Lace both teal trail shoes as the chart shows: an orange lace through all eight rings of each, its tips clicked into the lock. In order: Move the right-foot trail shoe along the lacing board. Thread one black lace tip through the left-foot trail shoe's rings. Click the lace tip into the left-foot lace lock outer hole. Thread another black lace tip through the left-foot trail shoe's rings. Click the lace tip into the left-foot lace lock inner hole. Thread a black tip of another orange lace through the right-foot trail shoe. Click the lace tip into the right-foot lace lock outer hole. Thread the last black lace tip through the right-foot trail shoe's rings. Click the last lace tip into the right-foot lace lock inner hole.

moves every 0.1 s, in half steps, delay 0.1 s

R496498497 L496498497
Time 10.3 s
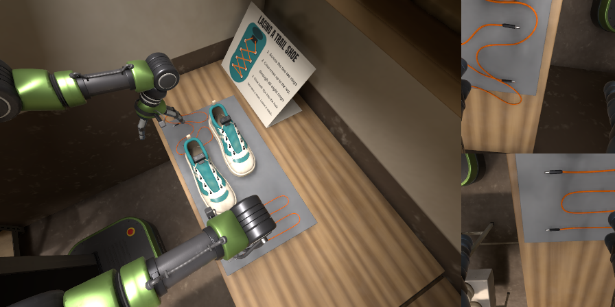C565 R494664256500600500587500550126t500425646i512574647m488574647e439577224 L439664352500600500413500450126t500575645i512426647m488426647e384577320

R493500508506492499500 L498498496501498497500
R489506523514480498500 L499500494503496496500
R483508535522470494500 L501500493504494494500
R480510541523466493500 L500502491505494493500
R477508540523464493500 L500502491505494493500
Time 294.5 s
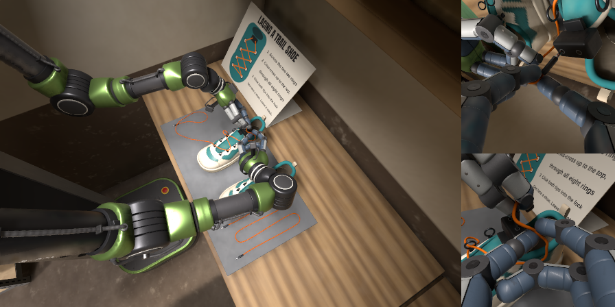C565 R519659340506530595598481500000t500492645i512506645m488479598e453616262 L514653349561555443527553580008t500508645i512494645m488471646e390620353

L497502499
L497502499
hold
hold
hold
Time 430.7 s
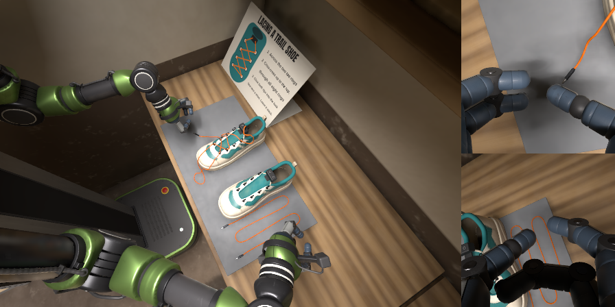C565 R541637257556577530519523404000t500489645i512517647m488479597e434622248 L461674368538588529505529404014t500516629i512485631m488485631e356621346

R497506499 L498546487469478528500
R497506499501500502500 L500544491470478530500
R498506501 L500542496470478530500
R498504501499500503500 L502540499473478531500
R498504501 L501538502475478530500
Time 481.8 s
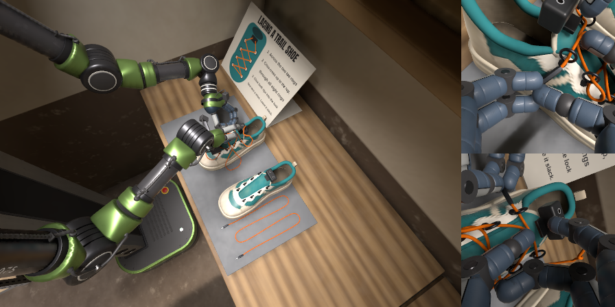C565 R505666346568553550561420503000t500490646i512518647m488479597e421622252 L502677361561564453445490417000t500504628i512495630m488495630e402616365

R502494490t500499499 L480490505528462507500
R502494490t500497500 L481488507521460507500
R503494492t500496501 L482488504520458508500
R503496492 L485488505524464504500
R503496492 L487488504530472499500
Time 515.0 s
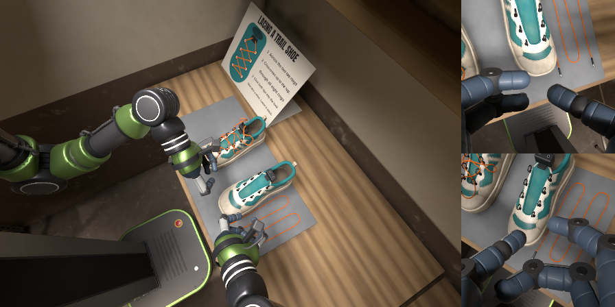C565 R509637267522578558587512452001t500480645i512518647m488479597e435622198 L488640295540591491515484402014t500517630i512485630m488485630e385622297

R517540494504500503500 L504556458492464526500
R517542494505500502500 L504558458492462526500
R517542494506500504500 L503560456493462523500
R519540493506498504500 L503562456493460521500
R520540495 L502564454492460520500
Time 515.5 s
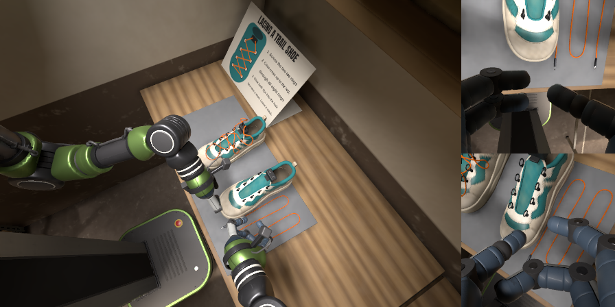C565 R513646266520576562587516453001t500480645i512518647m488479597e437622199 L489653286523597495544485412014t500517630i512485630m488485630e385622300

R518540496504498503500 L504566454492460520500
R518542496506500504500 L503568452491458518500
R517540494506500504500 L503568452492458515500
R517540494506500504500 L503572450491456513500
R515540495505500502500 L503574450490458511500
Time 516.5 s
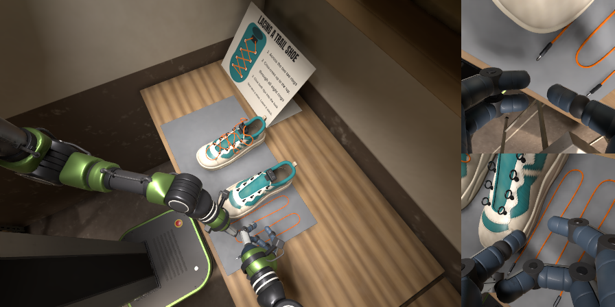C565 R521664264514571568586525456001t500480645i512518647m488479597e444622201 L491685268506599488590490458014t500517630i512485630m488485630e388622302

R500514500503500501500
hold
hold
hold
hold
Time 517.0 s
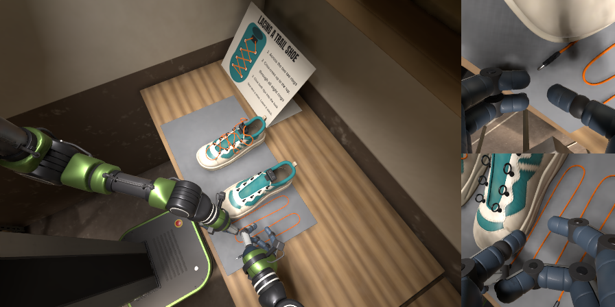C565 R521667264514570570586526457001t500480645i512518647m488479597e445622201 L490690268506599486594489467014t500517630i512485630m488485630e388622302

hold
L498500501
R496500500
L496500502
hold
R498498501 L498498501
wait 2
L505510502
L512520503501498502500
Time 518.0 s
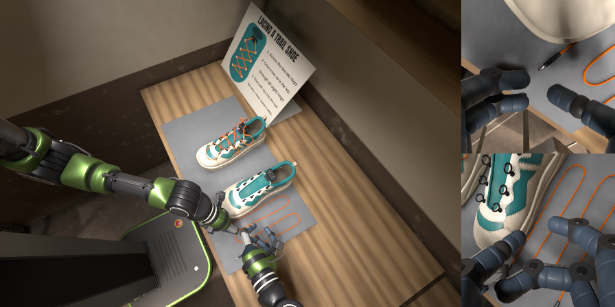C565 R521667264514570570586526457001t500480645i512518647m488479597e444622201 L490690269507599486594489467014t500517630i512485630m488485630e388622302

L517526503
L515526504
L510522502501500502500
L504520500
L501516497
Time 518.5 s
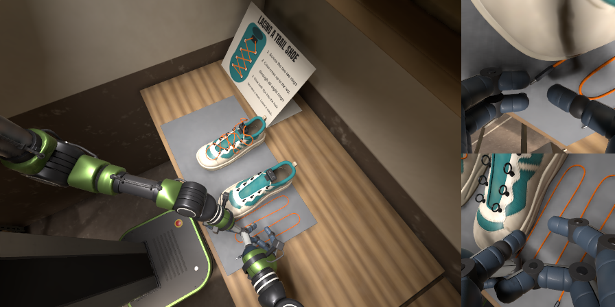C565 R521667265514570570586526457001t500480645i512518647m488479597e444622201 L494695269505599487594491468014t500517630i512485630m488485630e392622301

L499514498
L499510498
hold
hold
Li500500501
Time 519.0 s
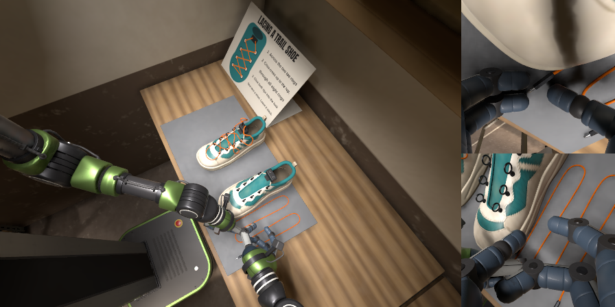C565 R521667265514570570586526457001t500480645i512518647m488479597e444622201 L494697269505599487594491468014t500517630i512485630m488485630e393622301

hold
Lt500495500i500503501m500504500
Li500504501m500505500
Lt500495500
Lt500495500i500504501m500505500
Lt500495500i500504501m500505500
Lt500495500i500504501m500505500
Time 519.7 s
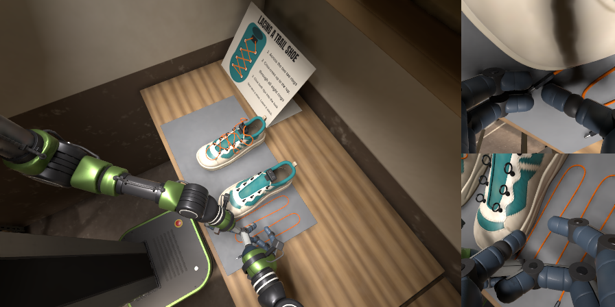C565 R521667265514570570586526457001t500480645i512518647m488479597e444622201 L494697269505599487594491468003t500510630i512487630m488491630e393622301

Lt500496500i500504501m500504500
Li500504501
Li500505500
hold
Lt500499499i500501500
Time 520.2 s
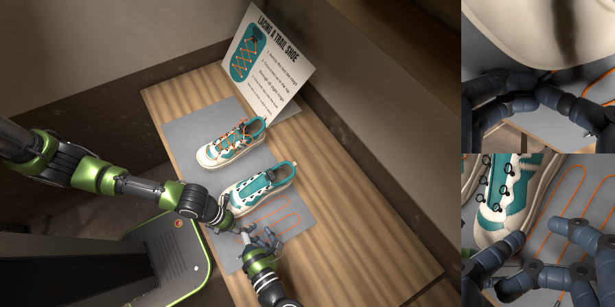C565 R521667265514570570586526457001t500480645i512518647m488479597e444622201 L494697269505599487594491468000t500506630i512491630m488495631e393622301

Lt500497498i500501499m500502499
Lt500495497i500502499m500504498
L497494499t500493496i500504498m500505497
L497488499
L497480499i500505497
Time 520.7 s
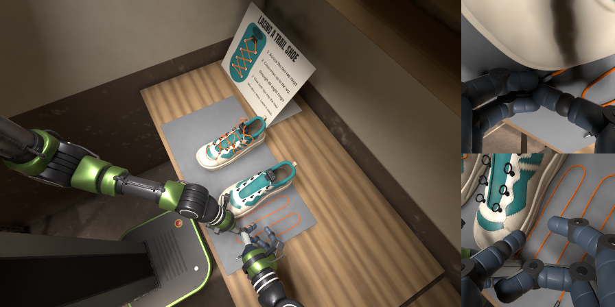C565 R521667265514570570586526457001t500480645i512518647m488479597e444622201 L494697269505599487594491468000t500504628i512491630m488496630e393622301

L497476499500504500500t500495497m500505498
L494470501500516500500
L494462501501530502500
L491456500500538500500
L492456497499540498500
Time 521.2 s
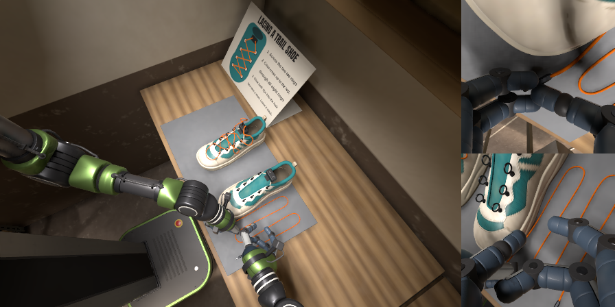C565 R521667264514570570586526457001t500480645i512518647m488479597e444622201 L493691269503599487590492458000t500503628i512491630m488496630e392622301

L493470499499530498500
hold
hold
hold
hold
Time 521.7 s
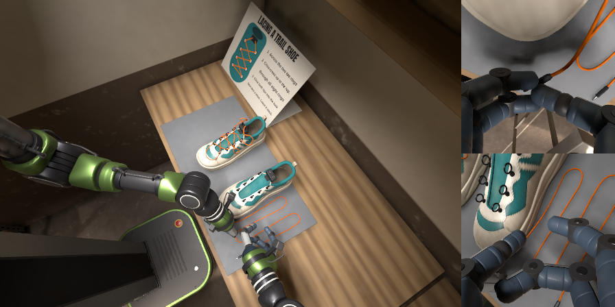C565 R521667264514570570586526457001t500480645i512518647m488479597e444622201 L492686269502599486582491444000t500503628i512491630m488497630e392622301

hold
Rt500508501
Rt500512500
Rt500511499
hold
hold
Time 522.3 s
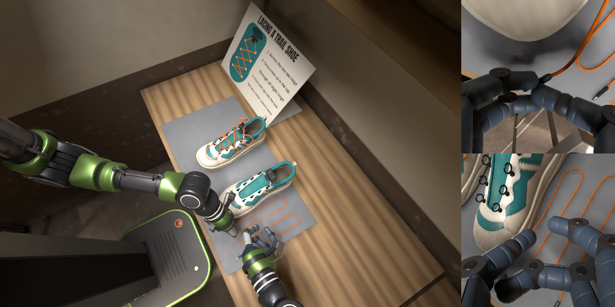C565 R521667264514570570586526457000t500491645i512518647m488479597e444622201 L492686269502599486582491444000t500503628i512491630m488497630e392622301

Rt500501500
hold
L497498499
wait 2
R514486489
R531474476 L500498500501502497500
R545464469 L505498496504510489500
R545464469 L509496491508520480500
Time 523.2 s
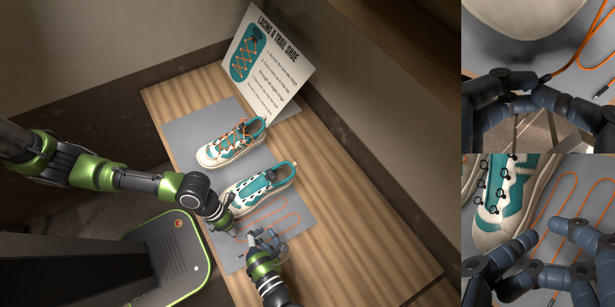C565 R525664262514570570586526457000t500492645i512518647m488479597e448622202 L493686269503599487581490443000t500503628i512491630m488497630e392622301

R533474477 L513494485512528474500
R516484488 L515492484513532472500
L515492484515534471500
L515492484514532469500
L516492483514532469500
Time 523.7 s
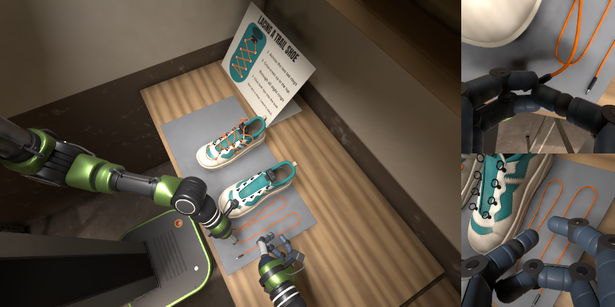C565 R530660259514570570586526457000t500492645i512518647m488479597e451622202 L496685266521598494563482425000t500503628i512491630m488497630e390622302

L516492483514530469500
L519492484516530468500
R498498501 L518492482516530468500
L518492482517530467500
L518492482517528467500
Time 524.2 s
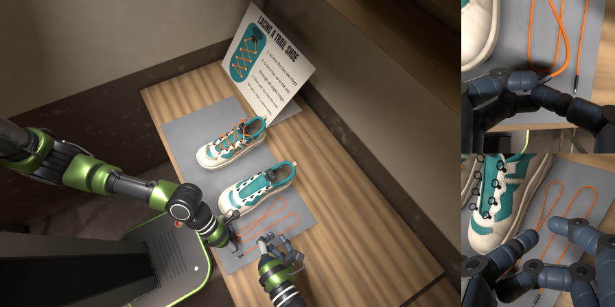C565 R530660259514570570586526457000t500492645i512518647m488479597e451622202 L501683262540592498542479412000t500503628i512491630m488497630e389622302

R496498502 L518492482519526466500
L521492483519526466500
L521492483519526466500
L521490483519526466500
R498498501 L520490486521524465500
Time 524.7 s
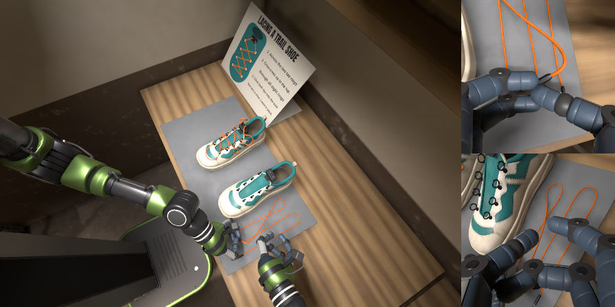C565 R529660259514570570586526457000t500492645i512518647m488479597e451622202 L506682259561579500519485403000t500503628i512491630m488497630e388622303

L522490490521522465500
L522492494524520466500
L521490497526518465500
L520490504526516465500
R496498502 L518490509527516465500
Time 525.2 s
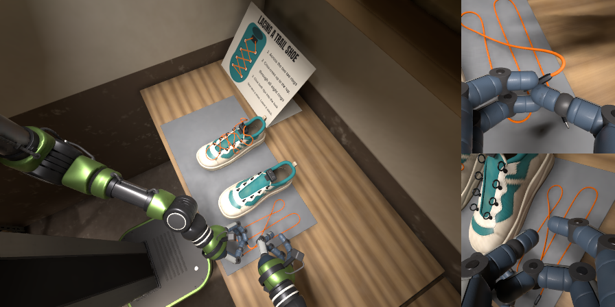C565 R529660259514570570586526457000t500492645i512518647m488479597e451622202 L512679257580559502501502400000t500503628i512491631m488497630e389622303

L517492516528514466500
L518490523530512466500
L517490527532508465500
L517490530533508466500
L515490531534506468500
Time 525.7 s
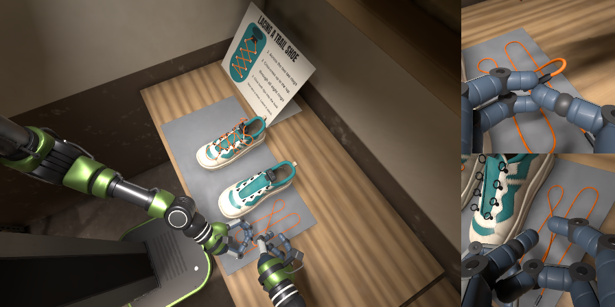C565 R529660259514570570586526457000t500492645i512518647m488479597e451622202 L516677262593537505496524403000t500503628i512491631m488497630e389622303

R496498500 L516488532534506470500
R489500501502502504500 L513490532536504469500
R479506499503506507500 L511490532537504471500
R461516497506512517500 L508490531538502473500
R445524496509516524500 L508488534539502475500
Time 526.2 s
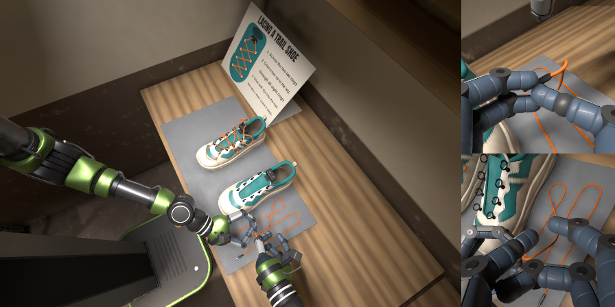C565 R527661259513570570584530455000t500492645i512518647m488479597e449622202 L520674269599514508500549413000t500503628i512491631m488497630e389622302

R442528504512516530500 L503488534539502475500
R453526514512512530500 L500490533540502476500
R472522525509506527500 L499490534541500478500
R488518530506502522500 L499492534541500480500
R498514532505498520500 L498492532540498481500
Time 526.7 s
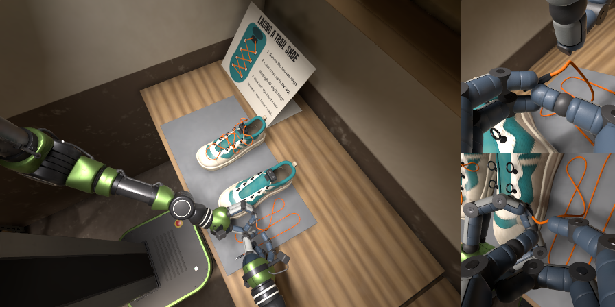C565 R518666262505567574572550451000t500492645i512518647m488479597e444622201 L520672276600495508509572431000t500503628i512491631m488497630e389622302

R501512530506498517500 L496492529535498485500
R500506522 L495494518524498491500
hold
hold
hold
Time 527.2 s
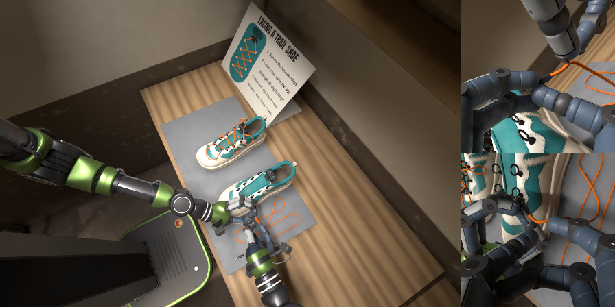C565 R518668267499565576568556453000t500492645i512518647m488479597e448622202 L520670280599486507515582444000t500503628i512491631m488497630e388622302

hold
R497500508499500498500
R494500520496502497500
R492498528496504495500
R492498530496506495500
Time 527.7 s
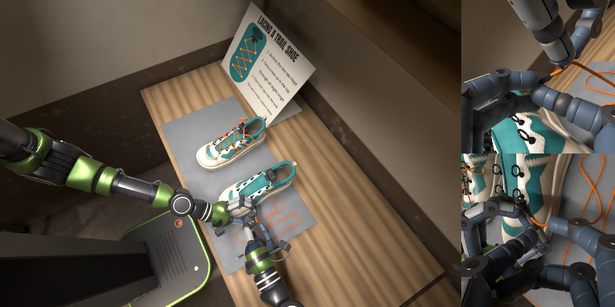C565 R518668269500566575569555452000t500492645i512518647m488479597e447622202 L520670280599487507515582444000t500503628i512491631m488497630e388622302

R493504523
R494510516
R499512507499502498500
R504508503
hold
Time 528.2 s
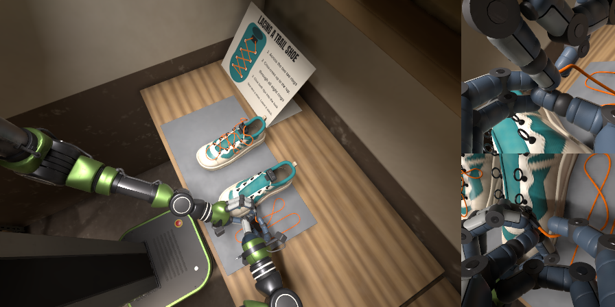C565 R517670273503567574568553449000t500492645i512518647m488479597e446622201 L520670280599487507515582444000t500503628i512491631m488497630e388622302

R502500499500500500500
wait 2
Ri500497501
Ri500496500
Ri500495499
Ri500494498
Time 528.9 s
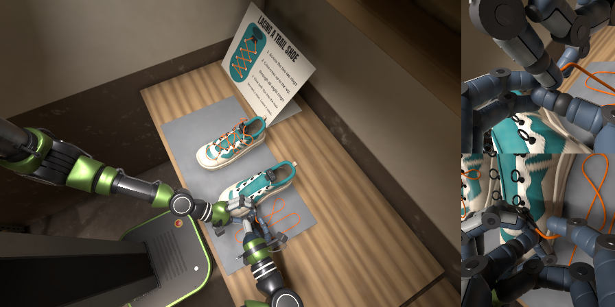C565 R518670273503567574568553449000t500492645i512516647m488479597e446622202 L520670280599486507515582444000t500503628i512491631m488497630e388622302

Ri500494498
Ri500495499
Ri500495499
Ri500496499
Ri500496499
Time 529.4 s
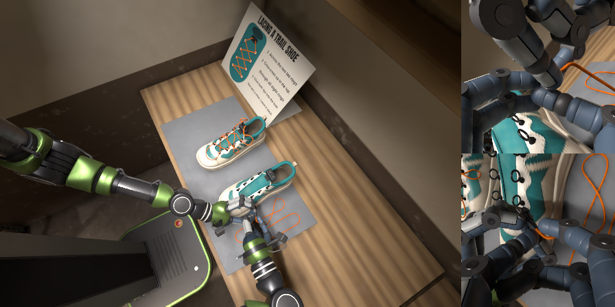C565 R518670273503567574568553449000t500492645i512508645m488479597e446622202 L520670280599486507515582444000t500503628i512491631m488497630e388622302

hold
hold
Lt500497498i500504498m500503498
Lt500504499i500500498m500497499
Lt500511501i500495500m500491500
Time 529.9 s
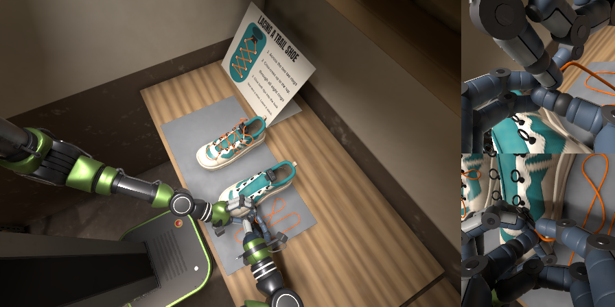C565 R518670272503567574568553449000t500492645i512506645m488479597e446622202 L520670280599486507515582444000t500503628i512491631m488496630e388622302

Lt500512501i500493500m500489500
Lt500511502m500491501
Lt500507501
Lt500503500
hold
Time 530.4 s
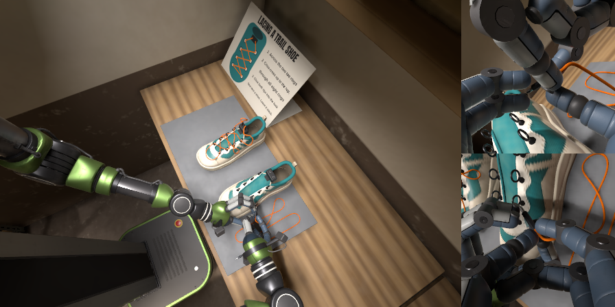C565 R518670273503567574568553449000t500492645i512506645m488479597e446622202 L520670280599486507515582444014t500516629i512485630m488486630e388622302

Lt500499500
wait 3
L496498500
L488500503
L483500506
L479500508
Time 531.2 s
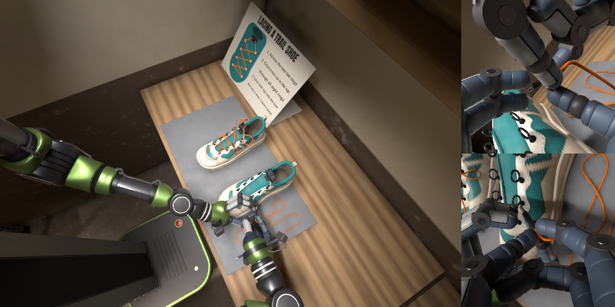C565 R518670273503567574568553449000t500492645i512506645m488479597e446622202 L519671280599487507515582444014t500516629i512485630m488485630e388622302

L480498510
L481496511
L484496512
hold
hold
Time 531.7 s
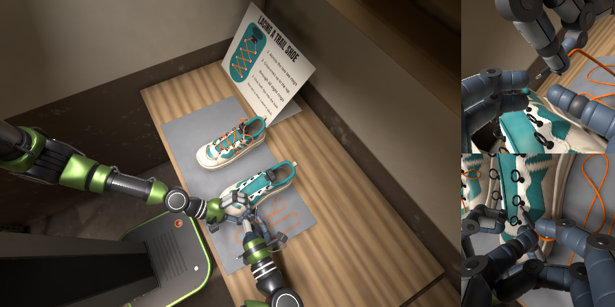C565 R518670273503567574568553449000t500492645i512506645m488479597e446622202 L515670283599487507515582444014t500516629i512485630m488485630e384622303

L498498501499502498500
hold
hold
L497498499500500500500
hold
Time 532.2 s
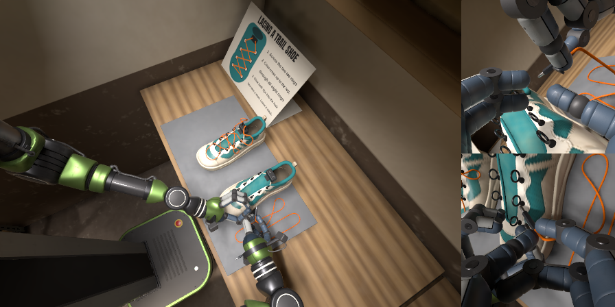C565 R518670273503567574568553449000t500492645i512506645m488479597e447622202 L516670283599486507515581444014t500516629i512485630m488485630e384622303

hold
hold
hold
R496506500501496493500 L493498508488504508500
R495512498500492487500 L486498518477506518500
R493518499502488481500 L480498527470508525500
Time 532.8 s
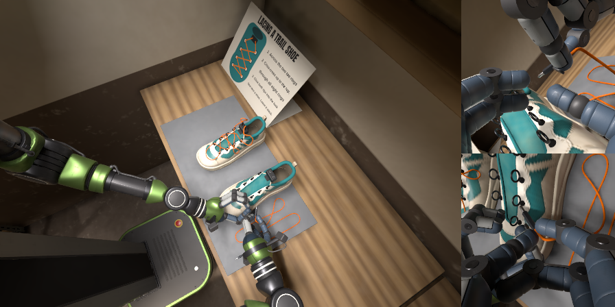C565 R518671273504567574570552450000t500492645i512506645m488479597e446622202 L515670283599488506513580441014t500516629i512485630m488485630e382621302

R492518497501486479500 L476498529471508532500
R492520497501486479500 L476498529473506535500
R493520499501486479500 L478498528477504540500
R494518501502486481500 L480498527482500542500
R494516501502486481500 L482498527488498544500
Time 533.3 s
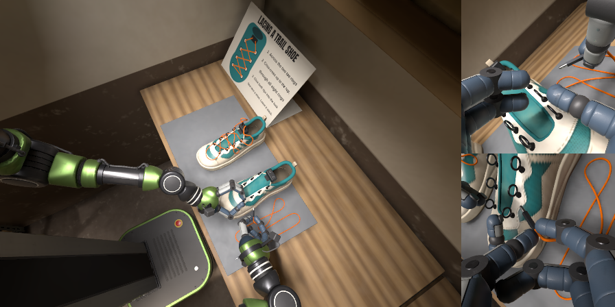C565 R517675272506565575580542457000t500492645i512506645m488479597e447622202 L511670289599511502494568427014t500516629i512485630m488485630e377620300

R494514501505486482500 L483498524495496545500
R495514503505484482500 L484498521498494546500
R495512504505484482500 L486498518502492546500
R495512504503484483500 L487500515506492544500
R494510505503484483500 L491500513510490544500
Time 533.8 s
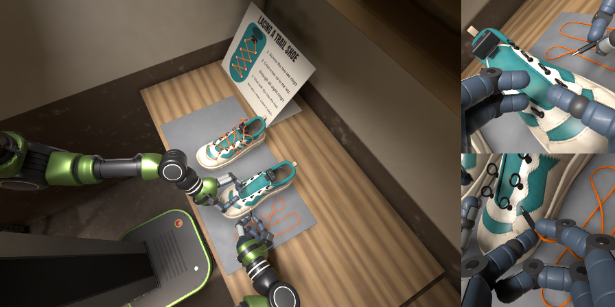C565 R516678273506562578590531469000t500492645i512506645m488479597e449622202 L507671294589546504473558423014t500516629i512485630m488485630e378621299

R495510507503484483500 L492502511512488543500
R495506509506482484500 L495502507514486542500
R496506511506482484500 L495504503515486541500
R497504512506482484500 L499506498519488540500
R497502512506482484500 L505508491521488539500
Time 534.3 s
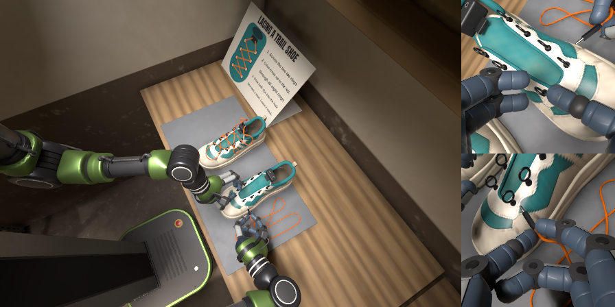C565 R515680275503559581596520482000t500492645i512506645m488479597e452622203 L505673296570570516463555425014t500516629i512485630m488485630e388622300

R496502515506482486500 L506508486523486538500
R498500514505484487500 L506508486522486536500
R498500510505488491500 L504504489517490525500
hold
hold
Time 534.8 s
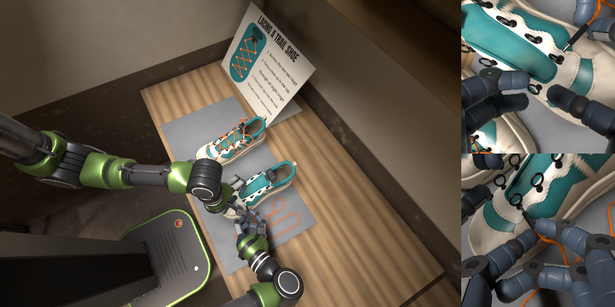C565 R515681278500556583599512493000t500492645i512506645m488479597e455622205 L506675294550581532456555430014t500516629i512485630m488485630e400622300

hold
hold
hold
R497498504498502501500
R495498509 L500500500
